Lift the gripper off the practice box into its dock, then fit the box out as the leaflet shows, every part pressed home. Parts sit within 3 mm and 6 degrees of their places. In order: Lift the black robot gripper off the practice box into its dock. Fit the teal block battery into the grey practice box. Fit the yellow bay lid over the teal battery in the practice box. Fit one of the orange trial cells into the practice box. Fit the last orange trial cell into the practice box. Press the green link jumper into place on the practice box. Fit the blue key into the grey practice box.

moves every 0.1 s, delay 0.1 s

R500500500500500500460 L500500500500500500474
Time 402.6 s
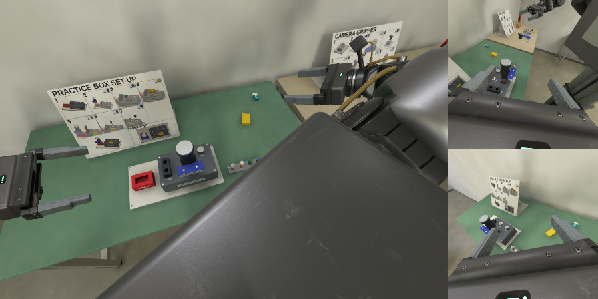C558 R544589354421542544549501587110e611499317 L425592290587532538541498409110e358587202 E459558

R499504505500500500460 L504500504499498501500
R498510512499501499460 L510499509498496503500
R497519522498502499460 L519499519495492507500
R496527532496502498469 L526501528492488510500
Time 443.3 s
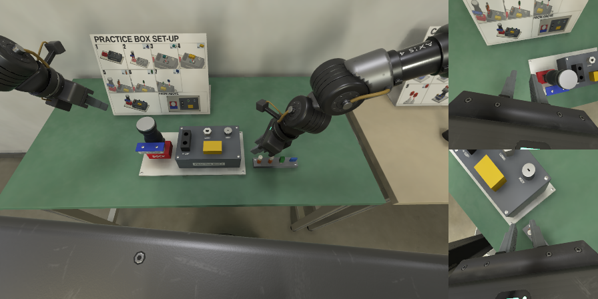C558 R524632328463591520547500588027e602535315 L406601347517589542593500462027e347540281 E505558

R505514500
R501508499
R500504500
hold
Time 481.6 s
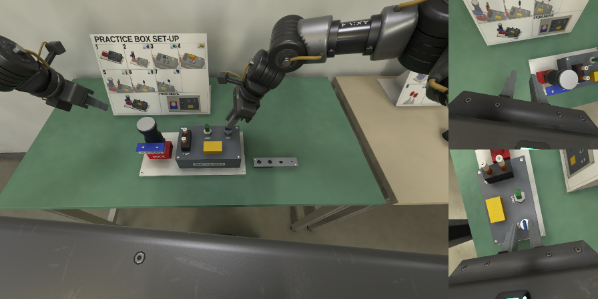C558 R500620347459591500500500600021e581536322 L406601347517589542593500462027e347540281 E505558

R515458473500507500540
R516466472499507500540
R514475476499506500540
R510483483499504500540
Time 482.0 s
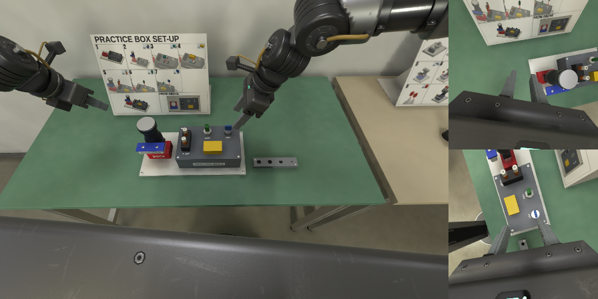C558 R506605338459591504508499600064e590525318 L406601348517589542593500462027e347540282 E505558

R506490489499502500539
R503495494
R502497496
hold
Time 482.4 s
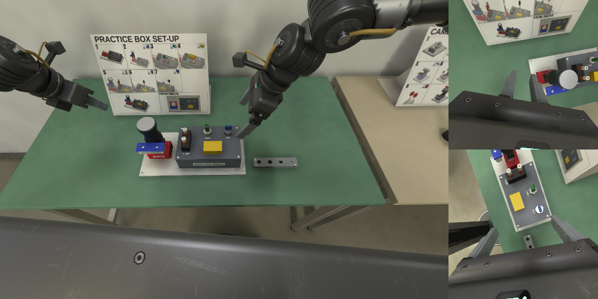C558 R508601333459591504511500599110e595522315 L406601347517589542593500462027e347540281 E505558

hold
hold
L500500500500500500540
L500500500500500500540
L500500500500500500540
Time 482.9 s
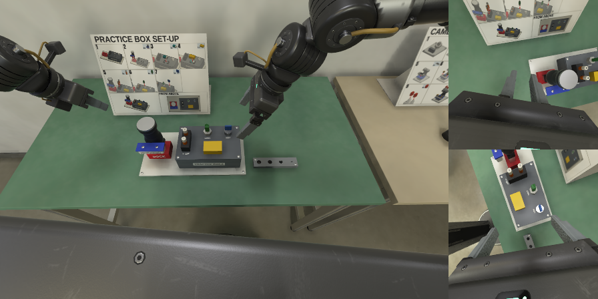C558 R508600333459591504511500599110e595522315 L406601348517589542593500462027e347540281 E505558

L500500500500500500540
L500500500500500500540
L500500500500500500540
L500500499500500500535
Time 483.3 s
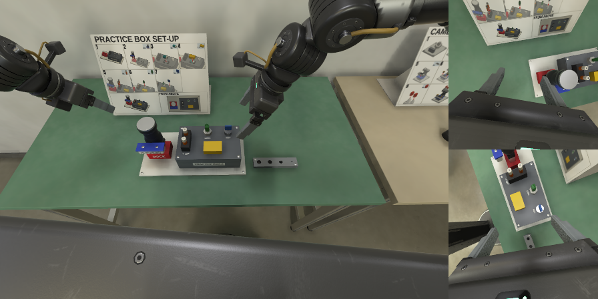C558 R508600333459591504511500599110e595522315 L406601348517589542593500462082e347540281 E505558

hold
hold
hold
hold
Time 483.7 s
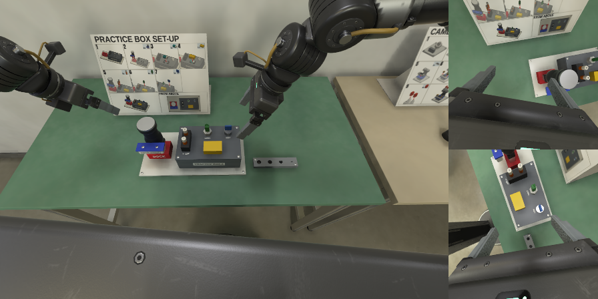C558 R508600333459591504511500599110e595522315 L406602347517589542593500462110e347540281 E505558

hold
hold
hold
hold
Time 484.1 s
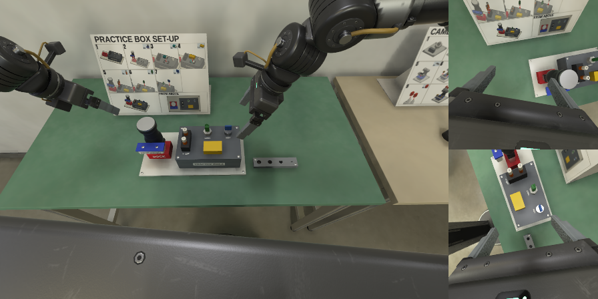C558 R508600333459591504511500599110e595522315 L406602347517589542593500462110e347540281 E505558

hold
hold
hold
hold
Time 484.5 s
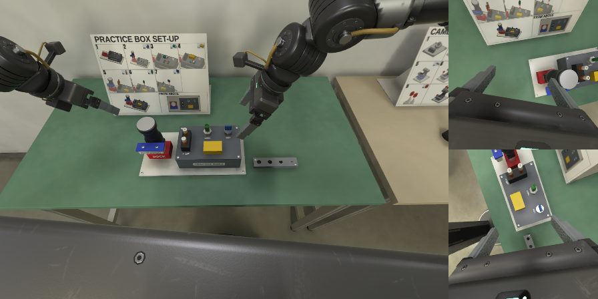C558 R508600333459591504511500599110e595522315 L406602347517589542593500462110e347540281 E505558

done
